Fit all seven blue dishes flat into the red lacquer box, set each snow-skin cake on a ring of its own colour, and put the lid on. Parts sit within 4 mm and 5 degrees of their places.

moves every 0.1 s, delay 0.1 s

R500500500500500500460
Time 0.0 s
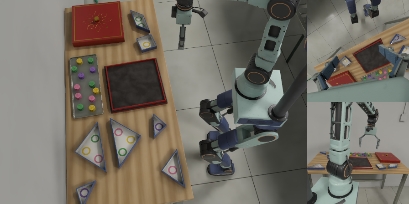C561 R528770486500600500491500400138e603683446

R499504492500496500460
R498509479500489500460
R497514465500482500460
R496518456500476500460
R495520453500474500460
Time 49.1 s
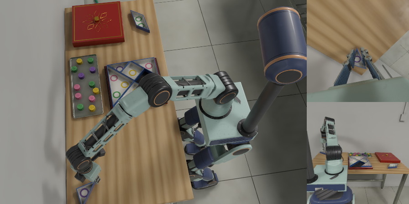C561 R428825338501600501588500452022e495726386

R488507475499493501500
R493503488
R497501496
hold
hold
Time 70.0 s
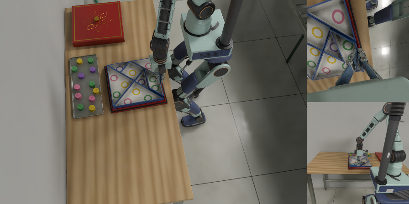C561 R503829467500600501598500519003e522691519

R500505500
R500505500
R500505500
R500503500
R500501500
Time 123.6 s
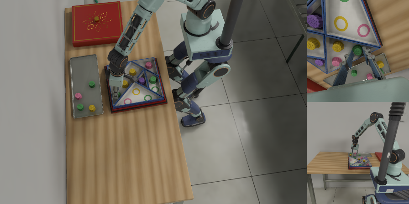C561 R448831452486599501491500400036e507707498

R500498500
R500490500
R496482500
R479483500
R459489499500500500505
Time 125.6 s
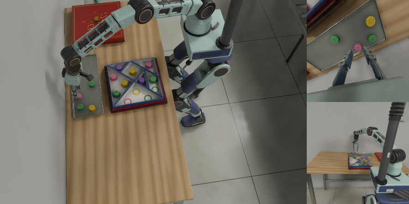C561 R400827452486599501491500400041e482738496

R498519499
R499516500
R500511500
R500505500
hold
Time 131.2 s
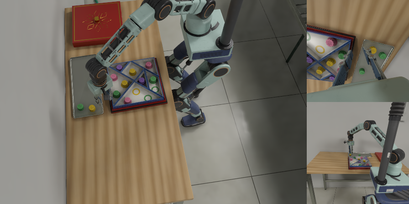C561 R435825437497600505422501438041e498725486

R468505494497491498500
R478506496498493499500
R489503497
hold
hold
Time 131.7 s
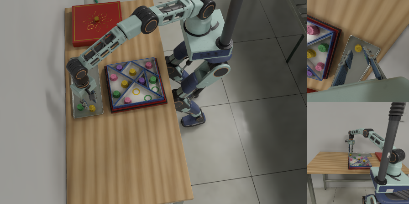C561 R418827434501600500434501425041e487743486

R500500500
R500502500
R500508500
R499514500
R499518500
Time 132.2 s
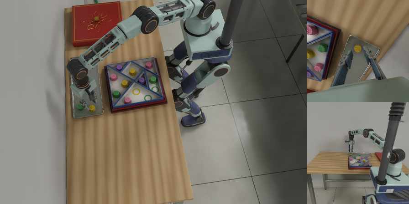C561 R418828434500600500434500425041e487743486

R500517500
R500511500
hold
R500501500
R500500500500500500486
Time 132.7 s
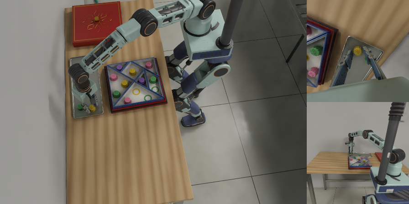C561 R417835434500600500434500425041e486746485

R500500500
hold
hold
R500498500
R500487500
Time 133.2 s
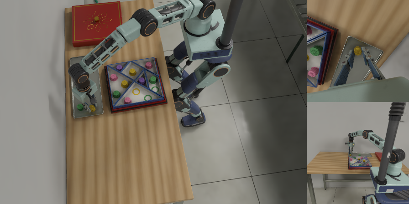C561 R417835434500600500434500425029e486746485

R502474501500498500500
R510471504500491500500
R521477509500484500500
R531484513500481500500
R538489516500481500500
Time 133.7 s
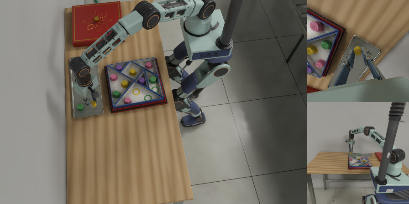C561 R422825436500600500444500417028e490734488

R542495518500481500500
R541498518501482500500
R541500518501482499500
R543500518501481499500
R542500518501481499500
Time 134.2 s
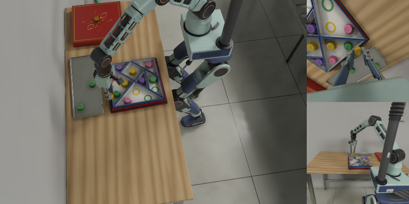C561 R444822445499600500477499403028e502711497

R542500518501481499500
R541501518500482499500
R539503517500482499500
R531505513501485499500
R523506510501489499500
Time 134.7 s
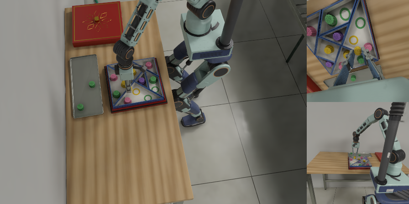C561 R466822454499600499512499401028e514699506

R512504505500494499500
hold
hold
hold
hold
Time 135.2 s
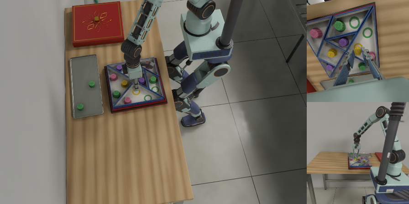C561 R472824457500600500523500403028e516697508

R500507500e495503499
R500513499e492505496
R500517499e492507494
R500515499e494506494
R501510500e496504496
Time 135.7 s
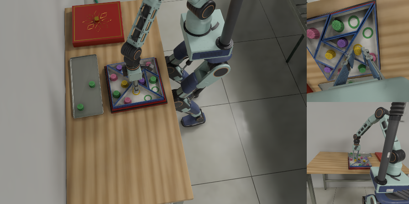C561 R472828456500600500522500403028e513699507

R500504500501500501506e498501498
R500501500e499501500
R500501500500500500500
hold
R500498500
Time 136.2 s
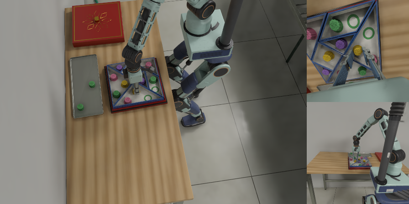C561 R472831456500600500522501403034e512700506

R500490500
R496482501
R479484505500501500500
R461490508500501500507
R450496511
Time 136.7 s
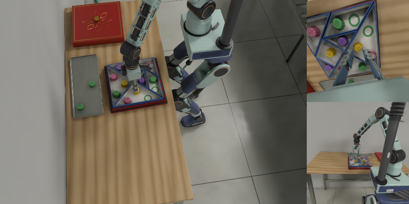C561 R469826457499600500522500402034e512699508

R449499511500501500500
R449500511
R450500511500501500500
R450500511
R449501511
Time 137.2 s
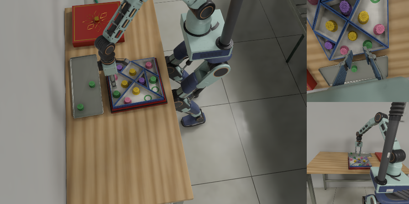C561 R442824463501600500521500402041e499707510

R451502510499501501500
R454503510
R465505508500501501500
R477506505
R489504502
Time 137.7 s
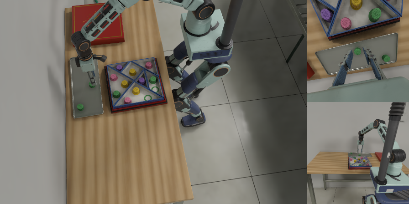C561 R419825469501600500519500402041e486721510

hold
hold
R500500500
R500501500
R500508499
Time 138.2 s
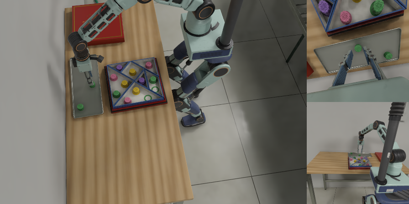C561 R414827469500600500519500402041e485723510

R501515498
R501519499
R500516500
R500510500
R500505500
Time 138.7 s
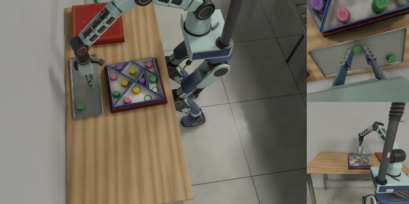C561 R415833469500600500519500402041e483726509

hold
R500500500
R500500500500500500486
hold
hold
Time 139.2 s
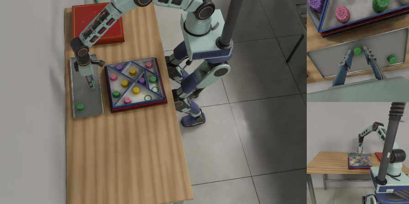C561 R415835469500600500519500402039e483726509

hold
R500498500
R500486500
R503474499500499500500
R515471498500496500500
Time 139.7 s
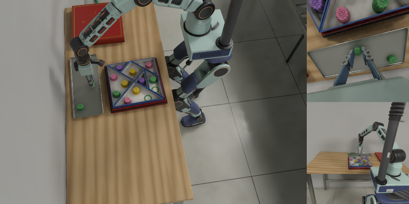C561 R415834469500600500519500402028e483725509

R529475497500492500500
R542483496500491500500
R550491495500491500500
R553497493500491499500
R555499493500491499500
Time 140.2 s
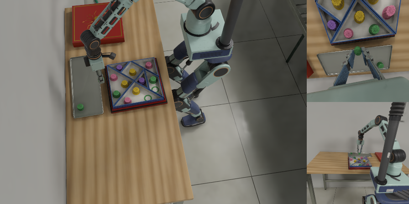C561 R429822468499600500530500405028e495710512

R554500495501491499500
R554500494501491499500
R554500494500491499500
R555500494500490499500
R554499494500490499500
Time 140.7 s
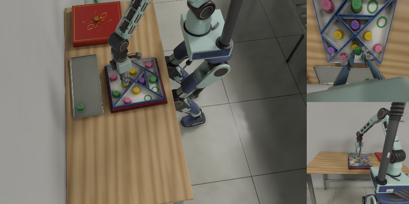C561 R458822464499600500546500411028e510698513

R553500494501491499500
R552501495501492499500
R551503495500492499500
R540505495500493499500
R525506497500495499500
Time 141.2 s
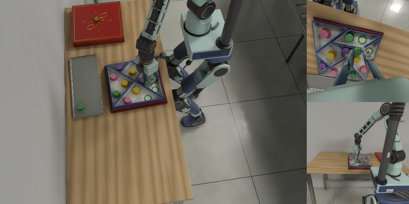C561 R488822460500600500561500420028e524691514

R512504498
R504501500
R500500500500500500500
hold
hold
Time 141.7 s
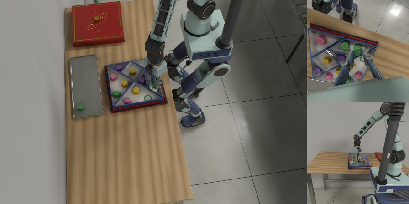C561 R497824459500600500565500424028e526691513

R499501499
R499504498
R500508498
R500512500
R500514501
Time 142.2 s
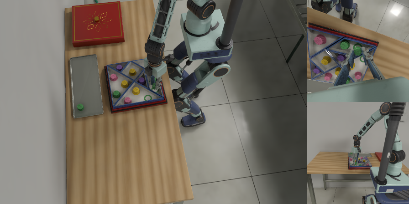C561 R497826459500600500565500424028e524692512

R500513500
R501509500
R500505500500500500506
hold
hold
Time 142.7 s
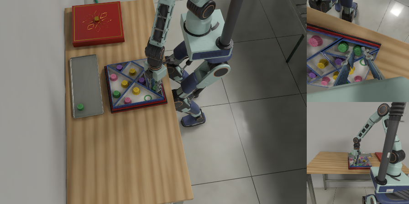C561 R497831459500600500565500424028e522694509

hold
R500498500
R500490500
R496482499
R479483495499500501500
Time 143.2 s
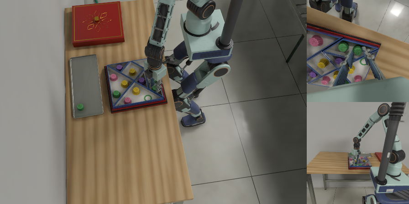C561 R497831459500600500566500424034e522693510

R461490490499500501507
R450496487499500501500
R448499487499500502500
R448499487498500502500
R450500487498500502500
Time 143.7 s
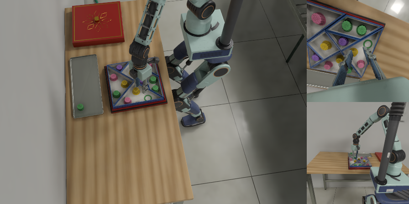C561 R477824454498600499566500424041e515697510

R449500487498500502500
R449500487498500503500
R447500487
R450500487498500502500
R448500486498500503500
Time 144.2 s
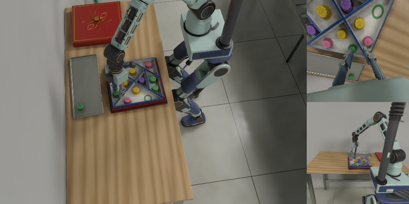C561 R449824447495600496566500424041e501707506

R449500487498500503500
R448501487498500503500
R448501487
R450502487498500502500
R454503487498500503500
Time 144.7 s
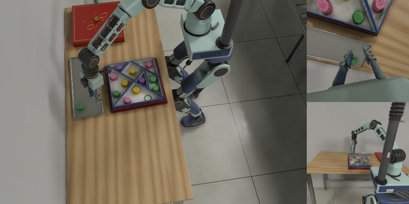C561 R423824441492600493566500425041e487725500

R463505490498500503500
R475506493
R487503496
hold
hold
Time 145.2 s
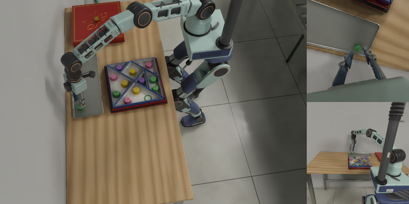C561 R404827436491599491566500425041e480745495

R500500500
R500502500
R499508500
R498516499
R499519499
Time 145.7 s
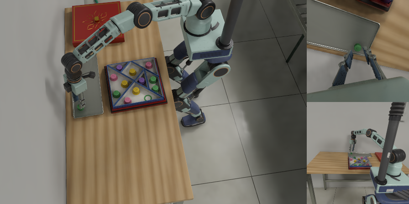C561 R404828436490599491566500425041e480745495

R500517499
R500511500
R500505500
hold
R500500500
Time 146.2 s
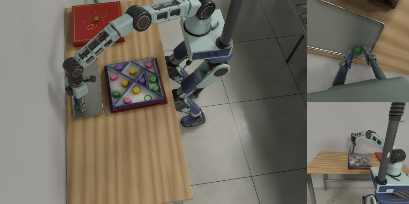C561 R403835436490599491566500425041e479748494

R500500500500501500486
hold
hold
hold
R500498500
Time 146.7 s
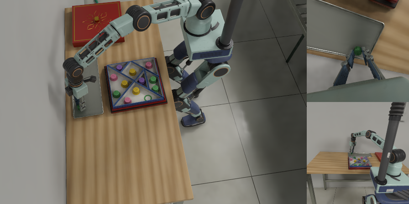C561 R403835436490599491565500424028e479748494

R500486500500499500500
R502473500499497500500
R515469502499493500500
R531476505500489500500e511452518
R543484506501487500500e517449522
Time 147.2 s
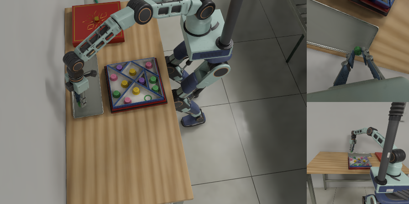C561 R408825436490599490571500429028e481740496

R551491507501487500500
R556497508500487499500
R557499508500486499500
R554500509501487499500
R556500508501486499500
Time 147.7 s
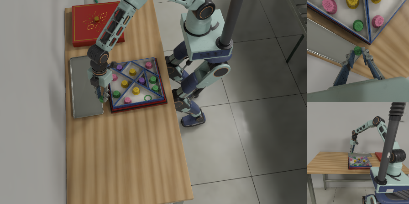C561 R436821440492599487586500449028e492715507

R555500508501486499500
R555501509500487499500
R555501509500487499500
R554500508501487499500
R554501507501487499500
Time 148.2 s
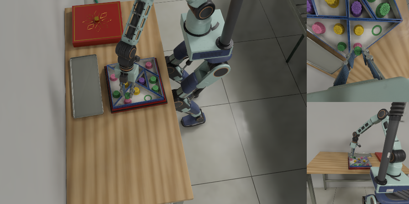C561 R463822444495599486595501470028e506701514

R551503507501487499500
R539505506500490499500
R526506504500493499500
R513505502
R505502500
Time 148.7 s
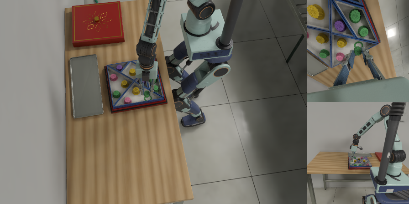C561 R487824447498599486600501490028e515695516

R500500500
R500499500500499499500
hold
hold
R499507500
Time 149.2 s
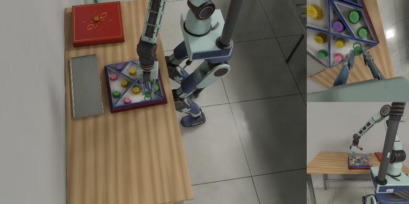C561 R488824447499599486600500491028e515695516

R499514500
R500517500
R500515500
R501510500
R500505500500500500508
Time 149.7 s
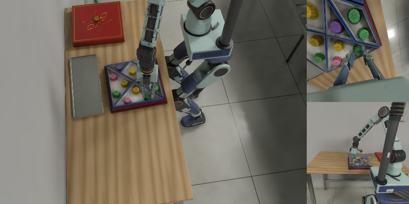C561 R488830447499599486600500491028e511697513

hold
hold
R500500500
R500498500500501501500
R500486500500502500500
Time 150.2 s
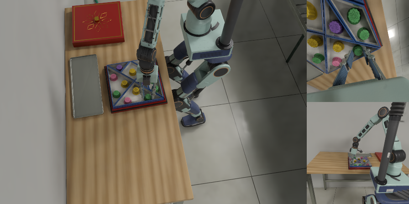C561 R488831447499599486600500491036e511698513

R499472502501505500500
R492470514501512500500
R484477526501518500510
R477486538501520499500
R474492544502520499500
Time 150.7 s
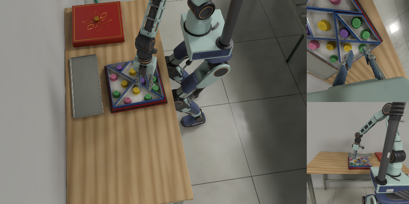C561 R484820453496599487597501474038e519692519

R472497547502521499500
R471499549502522499500
R470500549502521499500
R471500548502521499500
R471500549501521499500
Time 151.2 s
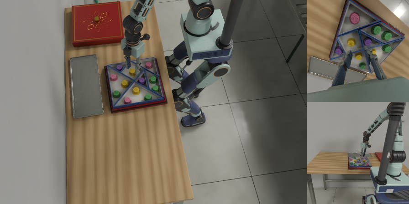C561 R468818481494600492577499436046e522689527

R471500548501520499500
R471500548502520499500
R471501547502521499500
R471501548502521499500
R471500549501521499500
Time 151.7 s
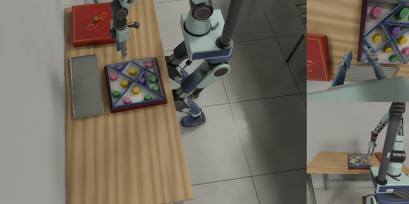C561 R453818507494600496546499411046e519690533

R472500548501521499500
R471500549501521499500
R471500548501521499500
R472500548501521499500
R471500548501521499500e481512515
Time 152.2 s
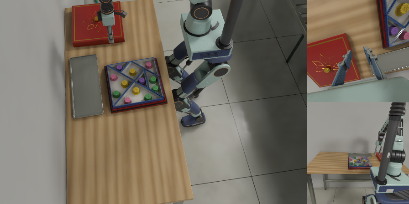C561 R437818534497600499508499400046e511694539

R471500548500521499500
R472500548500521499500
R472501547501520499500
R472502546500520500500
R473503545500520500500
